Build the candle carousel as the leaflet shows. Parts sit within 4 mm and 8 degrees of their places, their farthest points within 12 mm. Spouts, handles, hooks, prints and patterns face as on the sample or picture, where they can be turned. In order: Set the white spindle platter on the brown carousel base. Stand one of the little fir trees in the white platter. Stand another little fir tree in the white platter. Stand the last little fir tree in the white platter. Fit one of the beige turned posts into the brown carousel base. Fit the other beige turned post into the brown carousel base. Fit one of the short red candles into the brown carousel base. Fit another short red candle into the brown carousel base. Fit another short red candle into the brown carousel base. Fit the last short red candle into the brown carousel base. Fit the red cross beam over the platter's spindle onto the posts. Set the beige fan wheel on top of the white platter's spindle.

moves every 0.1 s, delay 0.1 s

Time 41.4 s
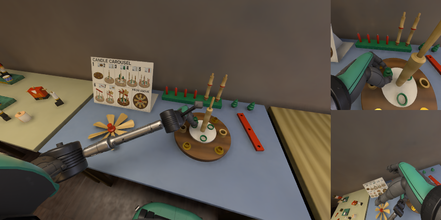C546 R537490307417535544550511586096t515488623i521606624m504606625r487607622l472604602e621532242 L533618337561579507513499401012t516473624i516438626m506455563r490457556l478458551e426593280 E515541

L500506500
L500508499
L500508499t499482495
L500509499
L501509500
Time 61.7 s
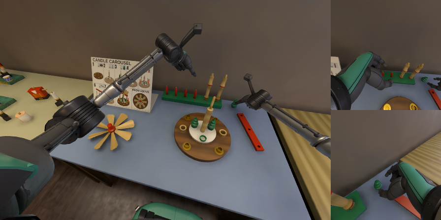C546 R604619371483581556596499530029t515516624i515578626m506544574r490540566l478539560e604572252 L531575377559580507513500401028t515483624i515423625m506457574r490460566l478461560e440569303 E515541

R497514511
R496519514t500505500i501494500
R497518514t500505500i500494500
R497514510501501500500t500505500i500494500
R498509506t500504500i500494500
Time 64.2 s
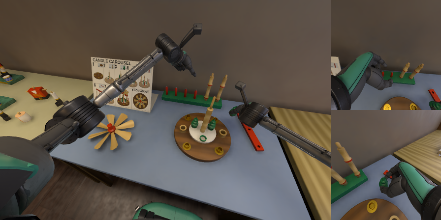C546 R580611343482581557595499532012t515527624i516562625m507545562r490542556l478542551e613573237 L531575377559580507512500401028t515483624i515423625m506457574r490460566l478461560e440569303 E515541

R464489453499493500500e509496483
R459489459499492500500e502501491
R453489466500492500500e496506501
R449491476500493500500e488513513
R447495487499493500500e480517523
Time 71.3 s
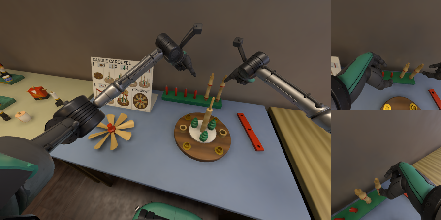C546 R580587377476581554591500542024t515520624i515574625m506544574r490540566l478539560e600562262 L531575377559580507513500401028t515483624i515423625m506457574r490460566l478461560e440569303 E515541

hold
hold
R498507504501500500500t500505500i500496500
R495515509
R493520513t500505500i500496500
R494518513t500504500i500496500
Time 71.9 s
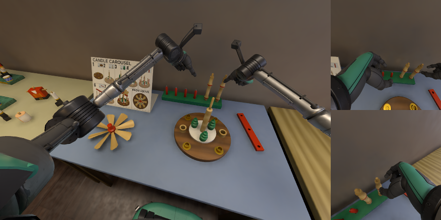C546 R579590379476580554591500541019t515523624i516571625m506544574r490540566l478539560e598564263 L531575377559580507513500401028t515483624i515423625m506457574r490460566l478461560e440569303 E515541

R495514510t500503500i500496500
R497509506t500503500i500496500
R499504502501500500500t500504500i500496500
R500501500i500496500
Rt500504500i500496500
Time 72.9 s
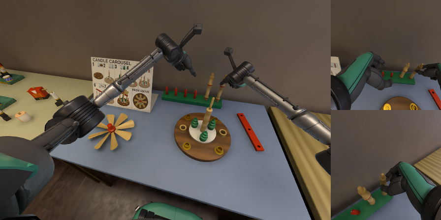C546 R577597383476580555591499542007t515531625i516562626m506544574r490540566l478539560e594565265 L531575377559580507513500401028t515483624i515423625m506457574r490460566l478461560e440569303 E515541

R500487500t501517495i502485495m500500497r500500497l501500497
R500478500500501500500i503484495m500500497r500500497e503489503
R500470500500503500500t502516495m500500497r500500497l501500497
R498469493500504500500i503484494m500500497r500500497
R495471481500505500500m500500497r500500497l500500498
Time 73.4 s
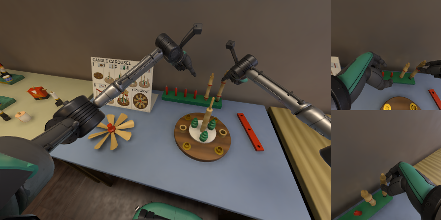C546 R577589383477580555592499540004t515533624i517561626m506544570r490540562l479539556e594562266 L531575377559580507513500401028t515483624i515423625m506457574r490460566l478461560e440569303 E515541

R493478467500507500500m500500497r500501497l500500498
R491485456500509500500
R490491449500509500500m500500497r500501498l500501498e518505482
R489492446499509500500e517504483
R489492446499509500500e514504485
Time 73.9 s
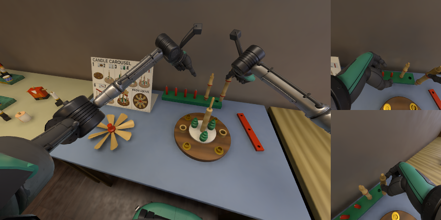C546 R574579367484579558596499528004t515533624i517560625m506544566r490541558l479540553e601563261 L531575377559580507512500401028t515483624i515423625m506457574r490460566l478461560e440569303 E515541

R488493446499508500500m500501498r500501499l500501499e511505486
R489492447499506499500e511504485
R489493446e512503484
R490495448499501500500t503516494r499501499l500501499e512503483
R491499452e511504484
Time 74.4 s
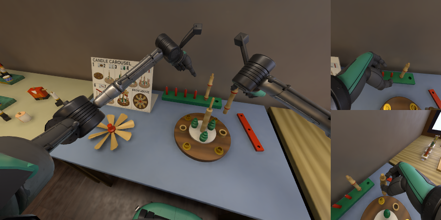C546 R569575340491580560599498517005t515533624i517560625m506545563r490542557l478541552e608564253 L531575377559580507512500401028t515483624i515423625m506457574r490460566l478461560e440569303 E515541

R493507464e508505486
R495520478
R498525491
R499523497
R500515499
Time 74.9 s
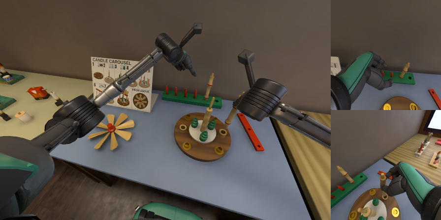C546 R566580325491580559599499517005t516533624i517561625m506545563r490542556l478542551e611567245 L531575377559580507512500401028t515483624i515423625m506457574r490460566l478461560e440569303 E515541

R500508500
R500503500
hold
hold
hold
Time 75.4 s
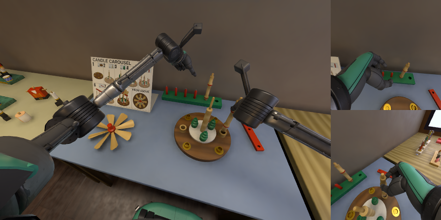C546 R566585325491580559599499517005t516533624i517561625m506545563r490542556l478542551e611569244 L531575377559580507513500401028t515483624i515423625m506457574r490460566l478461560e440569303 E515541

R500503498
R500506497
R501508498
R501507499
R500507500
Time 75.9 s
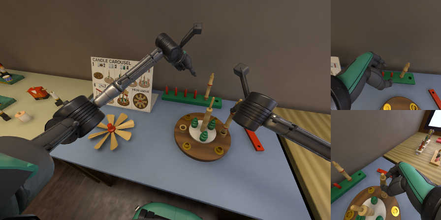C546 R566587324491580559599499517005t516533624i517561625m506545563r490542556l478542551e612570243 L531575377559580507513500401028t515483624i515423625m506457574r490460566l478461560e440569303 E515541

R499507500
hold
R500503499500500500500
hold
hold
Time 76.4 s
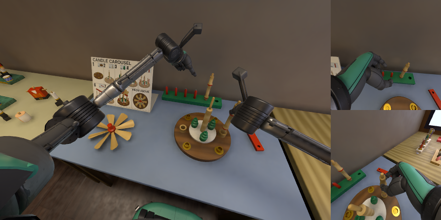C546 R566589324491580560599499517005t517533624i517560625m506545563r490542556l478542551e612571242 L531575377559580507513500401028t515483624i515423625m506457574r490460566l478461560e440569303 E515541

hold
R501501500t502512497i501488496r500501500
Rt500504499i500496499r500501500
Rt500499500i500501500r500499500
R500502500t500499500r500499500
R500499500t500498500i500502500
R500489501t500498500i500502500e501494504
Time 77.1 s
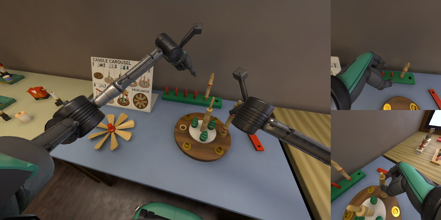C546 R566589324491580559599499517007t517531624i517562625m506545563r490542556l478542551e612571242 L531575377559580507513500401028t515483624i515423625m506457574r490460566l478461560e440569303 E515541

R499478503499499500500t500494500i500506500m500499502r500500501l500499501e500490509
R497473507498497500500t499492500i499509500m500499505r500499502l501497503
R494476511497495500500t499493500i499508500m500498507r500499506l500499504
R492483514496494500500t499495500m500499507r500499505l501498504
R489489515496493499500i499502500m500500506l501499505
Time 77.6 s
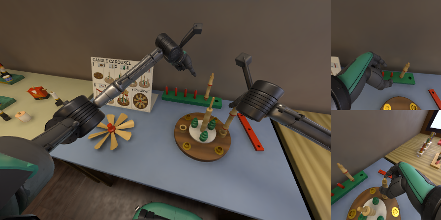C546 R565580326489581557598499520019t516523624i516571625m506544568r490541559l478540553e611567246 L531575377559580507513500401028t515483624i515423625m506457574r490460566l478461560e440569303 E515541

R488494513496494499500r500500502
R489499510497495499500r500500502
R493504505m500500501r500500502l500500502
R498509501r500500502
R500512500r500500502
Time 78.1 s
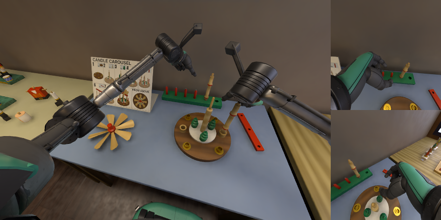C546 R560578332485585551596499529022t516521624i515573625m506543573r490541564l479539559e608566252 L531575377559580507513500401028t515483624i515423625m506457574r490460566l478461560e440569303 E515541

R500513500
R500515499
R500519500m500501502e502503495
R500521501m500501503
R500523501
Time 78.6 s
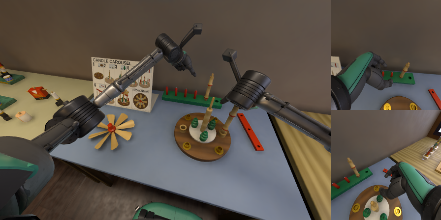C546 R560582332486584552596498529022t516521624i515573625m506543571r490541566l478539560e608567252 L531575377559580507513500401028t515483624i515423625m506457574r490460566l478461560e440569304 E515541

R500525501
R501524501m500501505
R501523501
R501521500m500501506
hold
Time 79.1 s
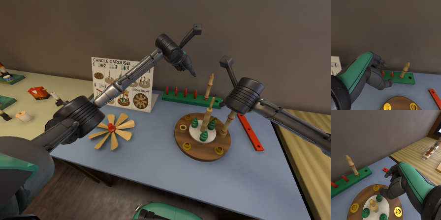C546 R560586332487585551596497529022t515521624i515573625m506543570r490541566l478539560e608568251 L531575377559580507513500401028t515483624i515423625m506457574r490460566l478461560e440569304 E515541

R500519501499500503500m500502507
hold
Rm500502508
Rm500502508
R500512502m500502509
R500500502
R501490502m500501508
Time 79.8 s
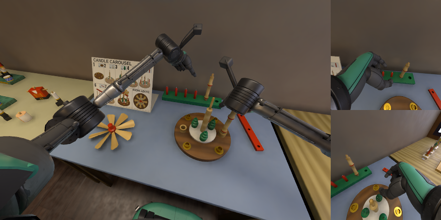C546 R560586332487585551596497529023t515521624i515573625m506544573r490541566l478539560e608568251 L531575377559580507513500401028t515483624i515423625m506457574r490460566l478461560e440569304 E515541

R501481502m500501505
R500474502502499502500m500498499e502489504
R500473504502498501500m500498496
R503478515502498501500t500499500i500501500m500498496
R505490530502498501500i500501500
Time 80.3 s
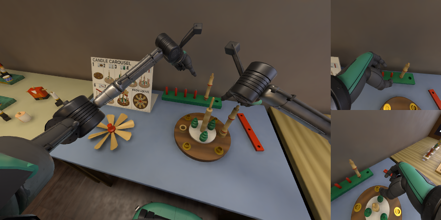C546 R560577333484584551595500530023t515521624i515573625m506544579r490541566l478539560e608565253 L531575377559580507512500401028t515483624i515423625m506457574r490460566l478461560e440569303 E515541

R507500543502497502500m500500498
R508505549502497502500e491497512
R508507551503496502500e489496514
R508507551503496501500m500500499e487496515
R509508551503496501500e484497516
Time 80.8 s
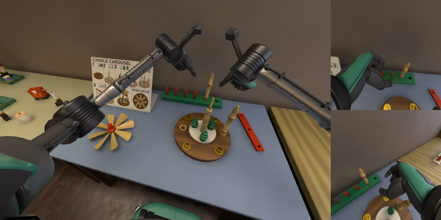C546 R563575353479582552594502535023t515520624i515574625m506543575r490541566l478539560e604563258 L531575377559580507513500401028t515483624i515423625m506457574r490460566l478461560e440569303 E515541

R508509551503497501500e481496518
R505514547503497501500e480498517
R500520538503497501500
R496522527502498501500
R495518516
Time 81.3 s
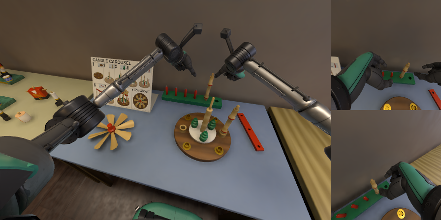C546 R565581377474580554591502541024t515520624i515574625m506543575r490541566l478539560e594561266 L531575377559580507513500401028t515483624i515423625m506457574r490460566l478461560e440569303 E515541

R496511508
R498506503501500500500
R500503501
R500501500
hold
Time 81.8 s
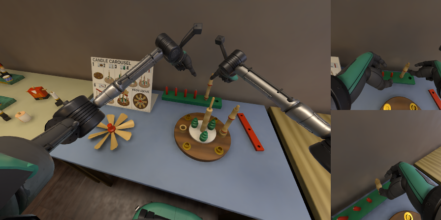C546 R564587382473579555591502542024t515520624i515574625m506543575r490541566l478539560e591563268 L531575377559580507513500401028t515483624i515423625m506457574r490460566l478461560e440569303 E515541

hold
R497508504t500504500i500495500
R495516508501500498500
R494521511i500495500
R494518512t500503501i500495500
R496514510i500495500
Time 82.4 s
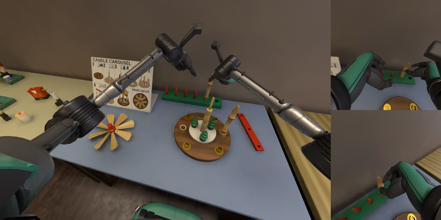C546 R563592385474579555591500542018t516524624i515569625m506543575r490541566l478539560e587564270 L531575377559580507513500401028t515483624i515423625m506457574r490460566l478461560e440569303 E515541

R497509506t500504500i500495500
R499504502t499506500i500495500
Rt499506500i500495500
R500500500i500494500
Rt500503500i500496500
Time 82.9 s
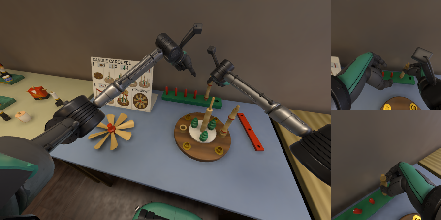C546 R561596388474579555591500542008t515530625i516562626m506543575r490541566l478539560e584565271 L531575377559580507513500401028t515483624i515423625m506457574r490460566l478461560e440569303 E515541

Rt501507498i501493498m500501499
Rt501514495i502488495m500500497r500500497l501500498
Rt502519493i503483493m500500497
R500495500t502518494m500500497r500500497l501501497
R500487500i503483494m500500497r500500497l501500497
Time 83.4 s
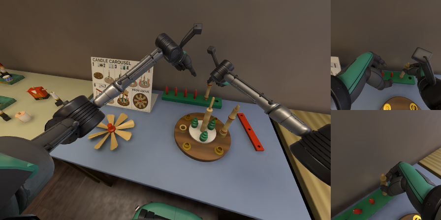C546 R561597388474579555591500542005t515532624i516560625m506543572r490541564l479539558e583565271 L531575377559580507513500401028t515483624i515423625m506457574r490460566l478461560e440569303 E515541

R500476500500499500500m500500497l501500497e505489502
R500469499500498499500m500500497r500500497l500500498e507486502
R502466492500496500500m500500497r500500497l500500498e515488497
R504466479500494500500
R505468465500493500500m500500497r500501497l500501498
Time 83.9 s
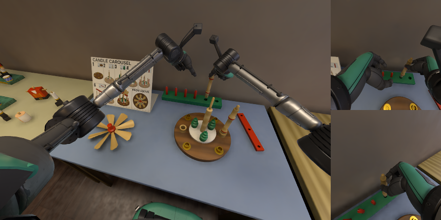C546 R561585387473579555590500544005t515532624i516560625m506544568r490540559l479539554e587560271 L531575377559580507512500401028t515483624i515423625m506457574r490460566l478461560e440569303 E515541

R503472455500493500500
R495476451499492500500m500500497
R483479453499492500500m500501498r500501499l500501499e525499480
R471482457499492500500
R463484461499492501500
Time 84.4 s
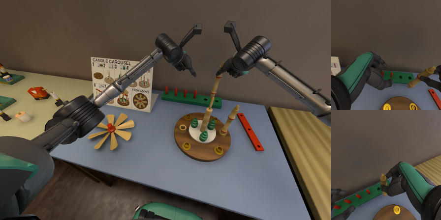C546 R560571366467579551584499555005t515532624i516560625m507544564r490541557l479541552e602561261 L531575377559580507512500401028t515483624i515423625m506457574r490460566l478461560e440569303 E515541

R458487464499493501500m500500499r499501499l500501499
R456492465500494500500
R455498465500496500500e491503506
R455505465e488504508
R456512467
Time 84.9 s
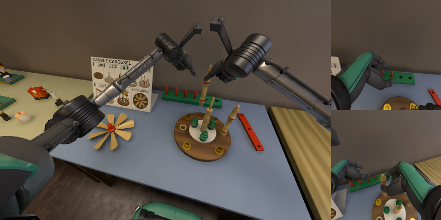C546 R539566347462579548577499563006t515532624i516560625m507545563r490543556l478542551e602562260 L531575377559580507512500401028t515483624i515423625m506457574r490460566l478461560e440569303 E515541

R458520468
R466526474
R479531483
R490531492e498512495
R497525497e502507494
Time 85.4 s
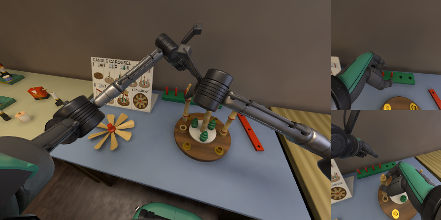C546 R522577333461579547577500563006t515532624i516560625m507545563r490543556l478542551e595568263 L531575377559580507513500401028t515483624i515423625m506457574r490460566l478461560e440569303 E515541

R500516499
R500508500
hold
hold
hold
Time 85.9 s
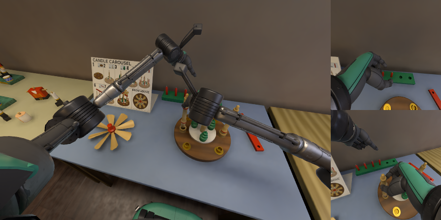C546 R521585333461579547577500564006t515532624i516560625m507545563r490543556l478542551e595571261 L531575377559580507513500401028t515483624i515423625m506457574r490460566l478461560e440569303 E515541

R501502499
R501505499
R501507499
R501507500
R500507499
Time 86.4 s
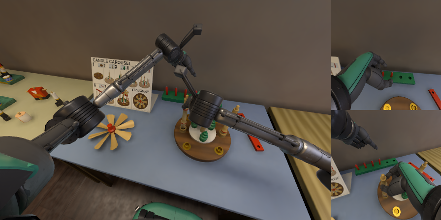C546 R521587332461579547577500564006t515532624i516560625m507545563r490543556l478542551e595571260 L531575377559580507513500401028t515483624i515423625m506457574r490460566l478461560e440569303 E515541

R500507499
R500505499
R500503500
hold
hold
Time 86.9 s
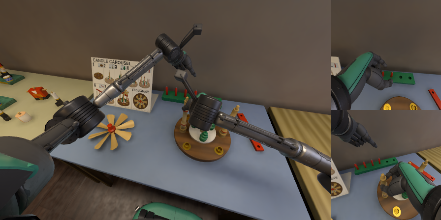C546 R521589333461579547577500564006t516532624i516560625m507545563r490543556l478542551e596572260 L531575377559580507513500401028t515483624i515423625m506457574r490460566l478461560e440569303 E515541

R499501500t500509498i501491497
Rt500499500i500499500
R500500500i500501500
Rt500499500i500502500
R500500500t500499500i500502500
R499498500t500498500i500503500
R499489500t500492500i500509500m500499504r500500503l500499503
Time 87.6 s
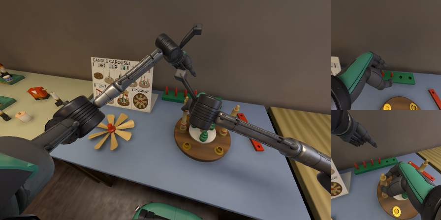C546 R521589332461579547577500564010t516529624i516563626m507545563r490543556l478542551e596572260 L531575377559580507513500401028t515483624i515423625m506457574r490460566l478461560e440569303 E515541

R498479502499500499500t500492500i500510500r500499503
R495475505498500499500i499507500m500500506r500498507l501498506e492487514
R491477507497500498500m500500506r500499504l501499503
R486483508497500497500m500500506l500500503
R483490508496499496500m500500505r500500502l500500502
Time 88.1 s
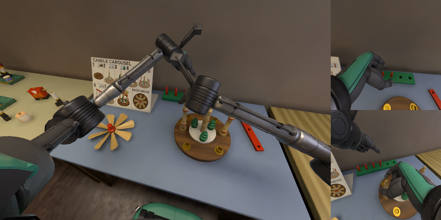C546 R518579334463581545577500564022t515521624i515572626m507544570r490541562l478540556e592568264 L531575377559580507513500401028t515483624i515423625m506457574r490460566l478461560e440569303 E515541

R483495506497499497500m500500502
R486499504497500498500m500500502r500500502
R492504502r500500502l501500501
R497509500
R500512500
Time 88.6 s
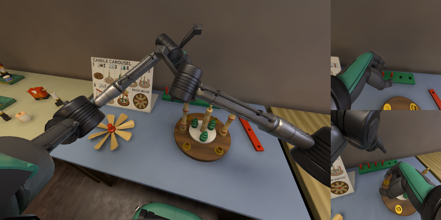C546 R512579337466585541577500564022t515521624i515572626m507543574r490541565l478540558e584566270 L531575377559580507513500401028t515483624i515423625m506457574r490460566l478461560e440569303 E515541

R500513500r500499501l500499501
R499515500
R499518500e503504497
R499521500r500500502
R500523501m499501502
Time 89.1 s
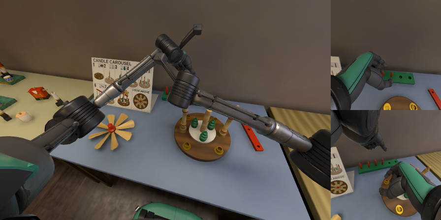C546 R512582337467585542577499564022t515521624i515572626m506543573r490540565l478539559e584568271 L531575377559580507513500401028t515483624i515423625m506457574r490460566l478461560e440569304 E515541

R500525502
R500524502m500501503
R500522501m500501504r500500503
R500520501
R500518501m500501505
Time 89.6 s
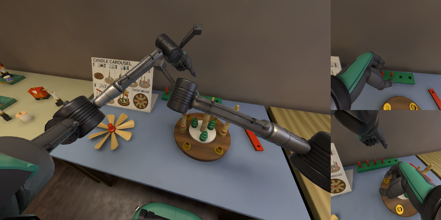C546 R512586337468585541577498564022t515521624i515572626m506543572r490540565l478539560e584569270 L531575377559580507513500401028t515483624i515423625m506457574r490460566l478461560e440569304 E515541

hold
Rm501501506
Rr500501503
Rm500501506
R500511502m500501506
R500500502m500501506
R500488502m500501506 Lt500496500i500505500
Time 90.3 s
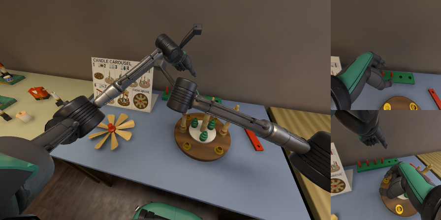C546 R512586337468586541577498564022t515521624i515573626m506543574r490540567l478539560e584568270 L531575377559580507513500401028t515483624i515423625m506457574r490460566l478461560e440569304 E515541

R500478501r500500501
R504467499502500502500m500500499r500500499e503486505 L496500500500497500500t500496500
R511457497r500500498e508482504 L488503499500493500500t500496500i500503500
R521452496501500502500m500499498e514481501 L480507501500488500500t500499500i500501500
R530452496501500502500m500499498e520483496 L475510502500484500500t500497500i500504500
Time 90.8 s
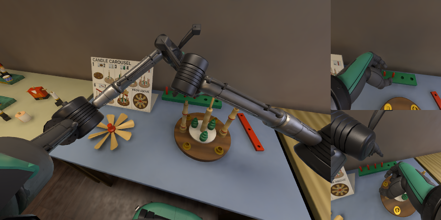C546 R515571336466584542577500564022t515521624i515572626m506544577r490541567l478539560e585564271 L528576377559580511519500402021t515478624i515429625m506457574r490460566l478461560e439570303 E515541

R537454496501500502500m500500498e524484493 L474512502500481500500t500500501i500499500
R539455495m500500498e525481491 L474510502500481500500i500499500
R538457494501500501500e529472489 L474510502500481500500t500501500
R535459494501500501500m500500499e533461485 L473510502500481501500
R529466495e530461484 L473512502500481501500
